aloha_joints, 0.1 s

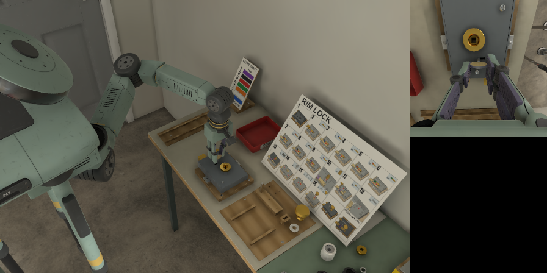R joints -42 105 80 117 70 92 20, 615 -136 91, -3 0 -100, -99 11 3, 26. Torso joints 546. Base. Camera 21 -814 1106, 43 55 -72, 77 -63 -1
[-0.733, 1.836, 1.398, 2.038, 1.224, 1.607, 0.345, 0.22, 0.546, 0.000, 0.000, 0.000]

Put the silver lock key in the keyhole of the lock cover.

[-0.733, 1.836, 1.397, 2.038, 1.224, 1.607, 0.345, 0.30, 0.546, 0.000, 0.000, 0.000]
